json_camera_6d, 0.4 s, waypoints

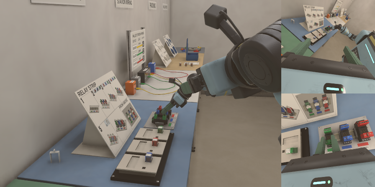R 118 87 1355, -66 66 36, 23 -28 93, 20. L 140 -32 518, -10 7 99, 92 -37 12, 110. Base. Camera 542, -3 -96 -28
{"right": {"position": [0.118, 0.087, 1.355], "rotation": [-0.716, -0.698, -0.029, 0.231, -0.275, 0.933], "gripper": 0.020}, "left": {"position": [0.140, -0.032, 0.518], "rotation": [-0.370, -0.929, 0.025, 0.924, -0.365, 0.117], "gripper": 0.110}, "base": [0.000, 0.000, 0.000]}

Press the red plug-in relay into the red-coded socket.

{"right": {"position": [0.111, 0.069, 1.321], "rotation": [-0.735, -0.663, -0.140, 0.074, -0.283, 0.956], "gripper": 0.020}, "left": {"position": [0.141, -0.033, 0.518], "rotation": [-0.373, -0.928, 0.020, 0.922, -0.368, 0.118], "gripper": 0.110}, "base": [0.000, 0.000, 0.000]}
